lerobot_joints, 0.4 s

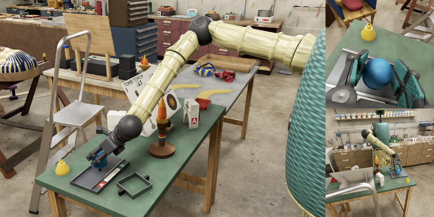R joints 99 16 50 96 41 55 111, 863 23 85, 69 0 -73, -1 -100 0, 59. Torso joints 805. Camera 218 790 733, 39 -82 -41, -90 -43 1
{"j1.pos": 98.7, "j2.pos": 15.7, "j3.pos": 50.0, "j4.pos": 96.4, "j5.pos": 40.7, "j6.pos": 54.8, "j7.pos": 110.6, "grip.pos": 53, "t1.pos": 805.3}

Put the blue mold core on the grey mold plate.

{"j1.pos": 98.4, "j2.pos": 15.6, "j3.pos": 50.0, "j4.pos": 96.4, "j5.pos": 40.4, "j6.pos": 54.8, "j7.pos": 110.8, "grip.pos": 42, "t1.pos": 805.4}
